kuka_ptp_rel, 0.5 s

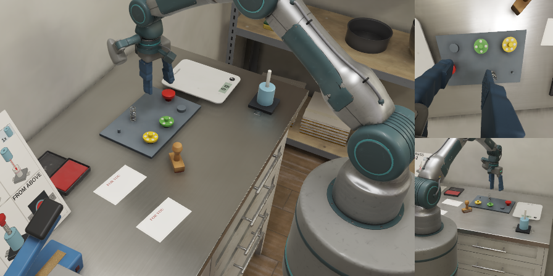R joints -10 52 72 0 57 10, 699 117 1034, -1 -1 -100, 0 100 -1, 59. Torso joints 318. Camera -330 865 1965, 54 -52 -66, -65 -76 7

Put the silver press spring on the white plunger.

PTP_REL {A1 -3.22, A2 7.18, A3 -8.78, A4 0.00, A5 1.56, A6 3.23}
